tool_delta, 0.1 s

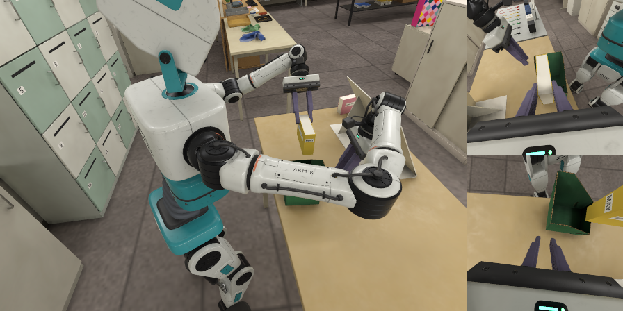R 289 607 576, -31 95 2, 2 -1 100, 26. L 208 521 777, -2 67 -74, -100 0 3, 35. Base. Camera 776, -7 65 76, 99 11 0

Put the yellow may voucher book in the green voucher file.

R500500500 L501500499500501500465 B500500500
